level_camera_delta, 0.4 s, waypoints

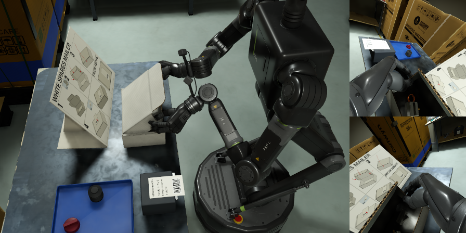R -97 964 1031, -80 46 -37, -38 8 92, 0, tips 16 38 124, 23 52 126, 5 50 124, -10 43 56, -22 42 51. L -73 963 805, -86 46 21, 19 -8 98, 0, tips 17 -38 124, 23 -52 125, 5 -51 123, -10 -42 56, -22 -42 51. Base. Camera 1852, 0 76 65, 100 0 0

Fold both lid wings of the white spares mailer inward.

R508521495498500507501t500526487i498487494m500491495r500500500l501500500 L506522504501500507501t504474488i497512495m500510494r499501501l501501501 B500500500
